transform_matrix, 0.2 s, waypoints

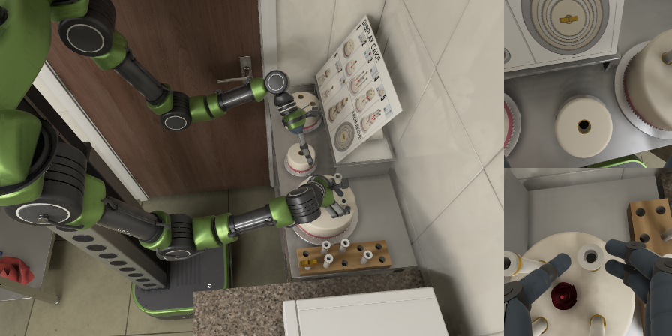R 693 -99 166, 61 3 -79, 1 -100 -3, 35, tips 0 -26 145, 12 26 146, -12 25 146. L 654 138 169, 60 -16 -78, -26 -96 0, 126, tips 0 101 128, 12 -100 130, -12 -100 130. Base. Camera 462 -544 1164, -3 51 -86, 99 -7 -8
right matrix: 0.791 0.012 0.611 0.693 -0.009 -0.999 0.032 -0.099 0.611 -0.031 -0.791 0.166; gripper: 0.035; thumb: 0.000 -0.026 0.145; index: 0.012 0.026 0.146; middle: -0.012 0.025 0.146
left matrix: 0.756 -0.263 0.599 0.654 -0.206 -0.965 -0.164 0.138 0.621 0.001 -0.784 0.169; gripper: 0.126; thumb: 0.000 0.101 0.128; index: 0.012 -0.100 0.130; middle: -0.012 -0.100 0.130
base: 0.000 0.000 0.000

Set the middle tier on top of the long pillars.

right matrix: 0.791 0.012 0.611 0.693 -0.009 -0.999 0.032 -0.100 0.611 -0.031 -0.791 0.183; thumb: 0.000 -0.027 0.145; middle: -0.012 0.026 0.146
left matrix: 0.756 -0.225 0.614 0.650 -0.176 -0.974 -0.140 0.149 0.630 -0.002 -0.776 0.176; thumb: 0.000 0.097 0.131; index: 0.012 -0.094 0.133; middle: -0.012 -0.096 0.133
